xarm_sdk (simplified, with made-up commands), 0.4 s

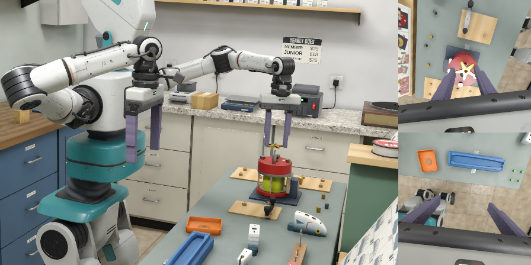R 320 -340 271, 0 0 -100, 0 -100 0, 128. L 552 216 196, 0 0 -100, -92 -38 0, 50. Base. Camera 877 -1585 654, -31 92 -23, 94 33 5
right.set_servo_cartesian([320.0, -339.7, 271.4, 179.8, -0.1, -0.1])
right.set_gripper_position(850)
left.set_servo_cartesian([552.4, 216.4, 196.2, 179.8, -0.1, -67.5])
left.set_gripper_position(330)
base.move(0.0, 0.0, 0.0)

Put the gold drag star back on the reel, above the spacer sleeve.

right.set_servo_cartesian([320.0, -339.8, 271.3, 179.8, -0.1, -0.1])
left.set_servo_cartesian([553.5, 219.2, 192.7, 180.0, 0.0, -66.9])
left.set_gripper_position(295)
base.move(0.1, 0.0, 0.0)
